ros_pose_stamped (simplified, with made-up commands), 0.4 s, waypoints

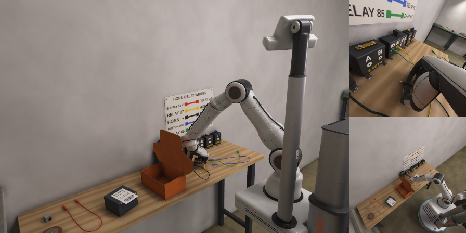R 645 94 5, 27 7 -96, 25 -97 0, 9, tips 25 45 154, 25 89 156, 9 61 105, -14 57 94, -30 55 84. Base. Camera -528 894 761, 83 -48 -28, -51 -86 -5
pose: {position: {x: 0.6449, y: 0.0943, z: 0.0048}, orientation: {x: -0.982, y: -0.123, z: -0.142, w: 0.017}}
gripper: {position: 0.0086}
thumb: {thumb_x: 0.0245, thumb_y: 0.0452, thumb_z: 0.1541}
index: {index_x: 0.0248, index_y: 0.0889, index_z: 0.1564}
middle: {middle_x: 0.0092, middle_y: 0.0613, middle_z: 0.1050}
ring: {ring_x: -0.0139, ring_y: 0.0567, ring_z: 0.0937}
little: {little_x: -0.0300, little_y: 0.0554, little_z: 0.0843}
base: {forward: 0.0000, left: 0.0000, turn_left: 0.000}

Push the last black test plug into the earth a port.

pose: {position: {x: 0.6449, y: 0.0943, z: -0.0033}, orientation: {x: -0.982, y: -0.124, z: -0.143, w: 0.016}}
gripper: {position: 0.0084}
thumb: {thumb_x: 0.0246, thumb_y: 0.0452, thumb_z: 0.1550}
index: {index_x: 0.0250, index_y: 0.0890, index_z: 0.1568}
middle: {middle_x: 0.0091, middle_y: 0.0615, middle_z: 0.1053}
ring: {ring_x: -0.0139, ring_y: 0.0567, ring_z: 0.0936}
little: {little_x: -0.0296, little_y: 0.0553, little_z: 0.0844}
